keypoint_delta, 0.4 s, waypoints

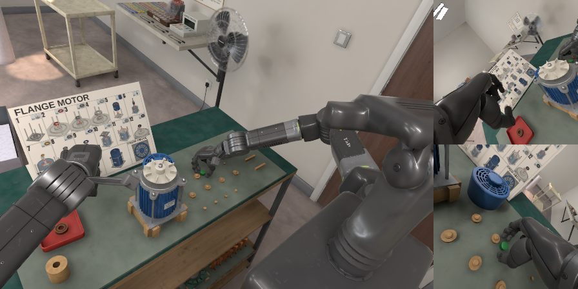R 77 778 788, 0 100 0, -83 0 56, 32, tips 15 23 124, 24 70 125, 7 70 125, -10 40 66, -22 39 60. L -197 518 468, -6 94 34, 18 34 -92, 21, tips 17 -22 107, 17 -72 107, 6 -44 74, -10 -40 66, -21 -39 59. Base. Camera 1664, 11 62 77, 99 -17 0

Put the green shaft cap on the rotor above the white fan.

R500499500495500505506500497t500504500i500496500m500495500r500500499l500500500 L500500500500498504501501495t500500500i500500500m500500500r500500500l500500500 B500500500
